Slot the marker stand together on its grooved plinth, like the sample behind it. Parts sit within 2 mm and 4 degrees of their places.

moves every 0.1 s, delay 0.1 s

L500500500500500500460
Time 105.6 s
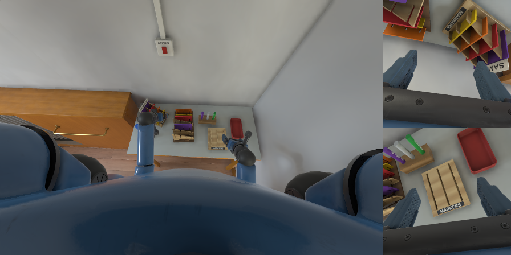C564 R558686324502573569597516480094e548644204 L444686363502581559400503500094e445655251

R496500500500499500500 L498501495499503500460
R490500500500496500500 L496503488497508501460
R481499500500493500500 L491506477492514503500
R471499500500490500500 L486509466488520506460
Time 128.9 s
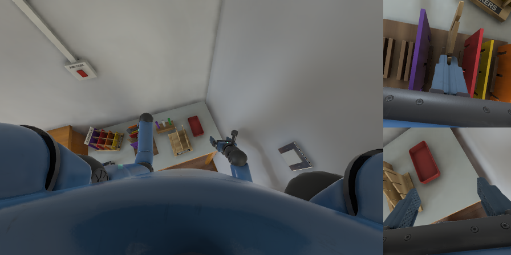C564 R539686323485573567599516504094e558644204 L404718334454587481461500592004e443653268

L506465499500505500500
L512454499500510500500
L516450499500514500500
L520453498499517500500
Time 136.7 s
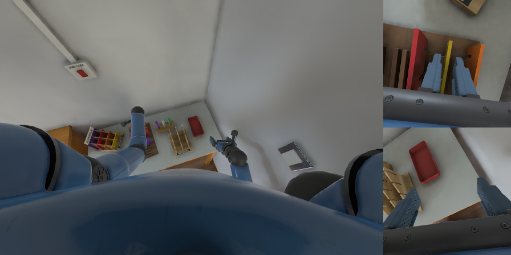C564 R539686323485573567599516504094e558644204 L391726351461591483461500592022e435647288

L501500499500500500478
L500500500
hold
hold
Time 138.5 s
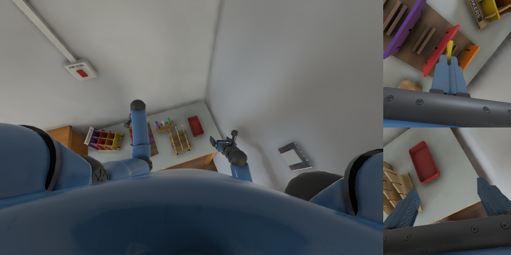C564 R539686323485573567599516504094e558644204 L406700346465593490424477560004e441652274

L531491490511474491500
L532491491510474489500
L533492491507474487500
L533493490505474486500
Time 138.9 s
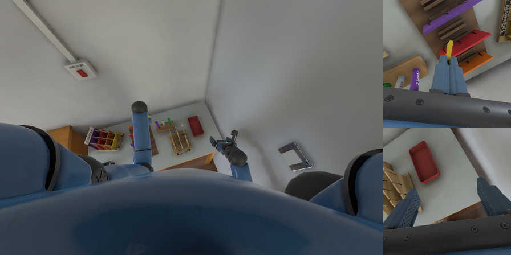C564 R539686323485573567599516504094e558644204 L420696343479598496404481521004e443653267

L533495491503474485500
L534497491502474484500
L534497490502475484500
L533497490502475484500
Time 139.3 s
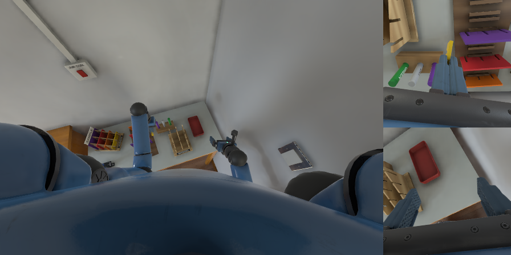C564 R539686323485573567599516504094e558644204 L434694338503600498402502481004e444654262

L533497491501474484500
L533498492500474483500
L533499492499474483500
L533500492498474484500
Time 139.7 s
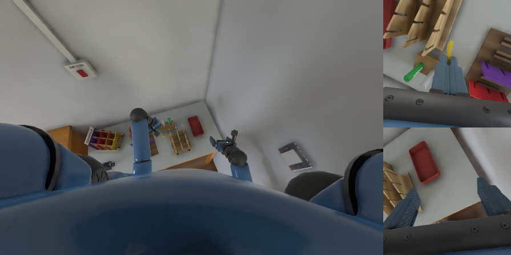C564 R539686323485573567599516504094e558644204 L449693334526596506420525446004e445655254

L532500492496475485500
L532500491494475485500
L530500490491474487500
L529501490489474489500
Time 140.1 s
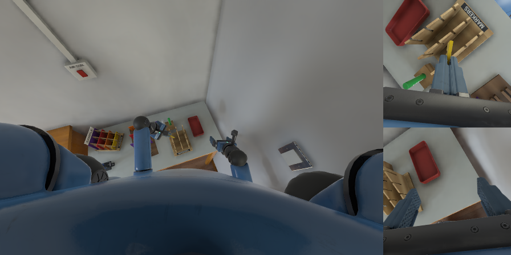C564 R539686323485573567599516504094e558644204 L464693331544589514454535419004e446654244

L529504491487474492500
L528508491486474494500
L526513491486474497500
L525518491486475499500
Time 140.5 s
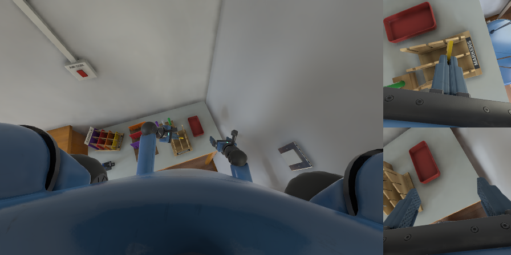C564 R539686323485573567599516504094e558644204 L476695327549586516494522403004e445653238

L521521491487478501500
L517522493489481502500
L512518495493487502500
L507512497496492502500
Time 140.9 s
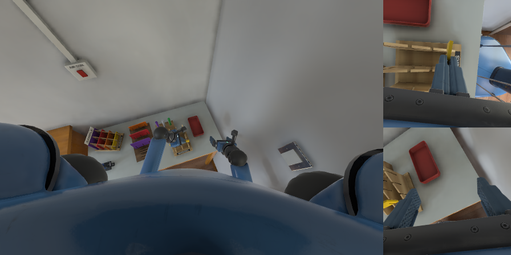C564 R539686323485573567599516504094e558644204 L486703323542589515527503404004e441653237

hold
L500501500
L500500500500500500500
hold
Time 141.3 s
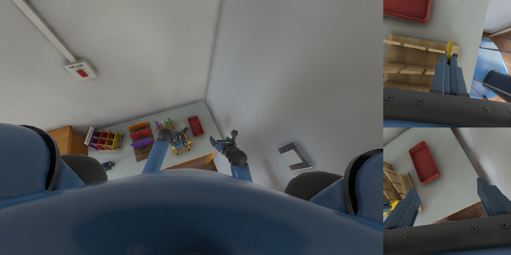C564 R539686323485573567599516504094e558644204 L488707322540591515534500406004e441653237

L500501500
L500511500
L500520501
L500517500
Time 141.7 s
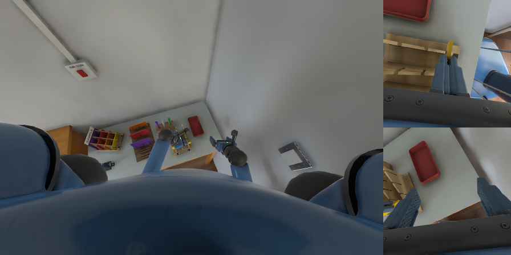C564 R539686323485573567599516504094e558644204 L488710322540591514534500406004e441653238

L500510500
L500507500
L500506500
L500505499
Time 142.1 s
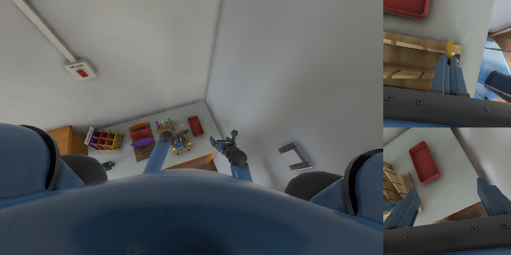C564 R539686323485573567599516504094e558644204 L488715323540591514534500406004e441653238

hold
hold
hold
L500505499
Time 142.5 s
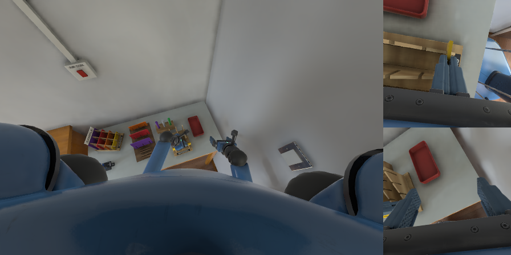C564 R539686323485573567599516504094e558644204 L488716322540591515534500406004e441653238

L500510499
L500512500
L500512500
L499508500
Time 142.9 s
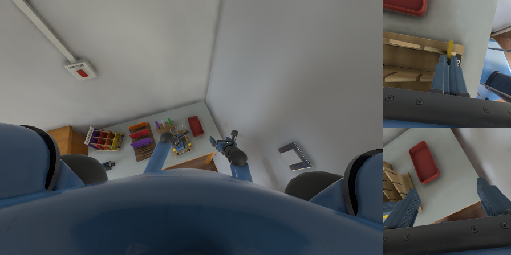C564 R539686323485573567599516504094e558644204 L488719323540591515534500406004e441653239

L499506499
hold
hold
L498499499501500497500
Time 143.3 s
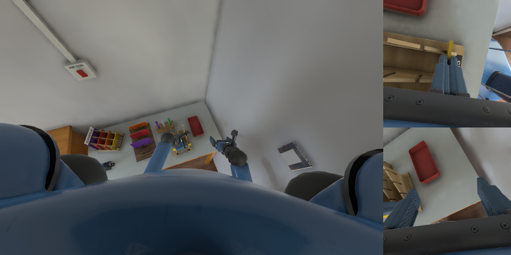C564 R539686323485573567599516504094e558644204 L488720323539591515534500406004e441654239

L499496499501500495500
L500496500501499496500
L502498501
L502500501
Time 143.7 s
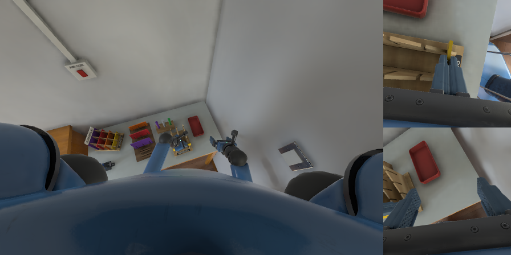C564 R539686323485573567599516504094e559644204 L489719322543589516535500406004e441653237

L501501500
L500504499
L499507499
hold
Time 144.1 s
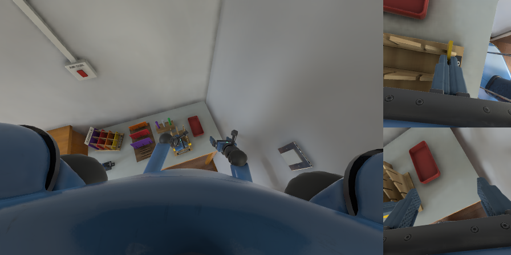C564 R539686323485573567599516504094e558644204 L489719323543589516535500406004e441653238

hold
hold
hold
L499500499501500496500
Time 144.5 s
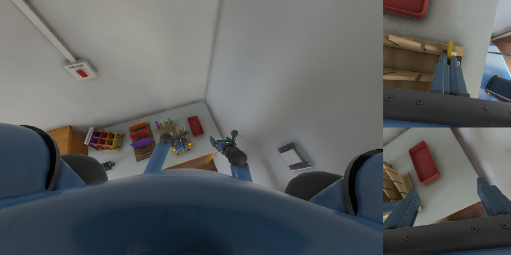C564 R539686323485573567599516504094e558644204 L489720323543589516535500406004e441653238

L500497499502500493500
L502497500
L503499501
L503501501
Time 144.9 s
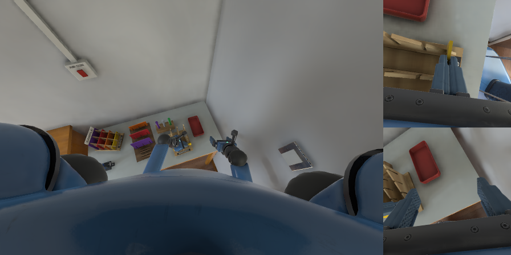C564 R539686323485573567599516504094e559644204 L489719323548586518535500406004e442653236

L502502501
L500505500
L499507500
L499506499
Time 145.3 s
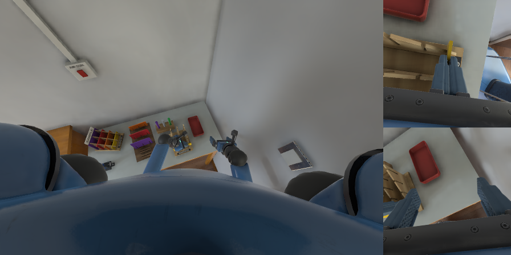C564 R539686323485573567599516504094e558644204 L489720323547586518535500406004e441653237

hold
hold
L499507499501500498500
L499512499
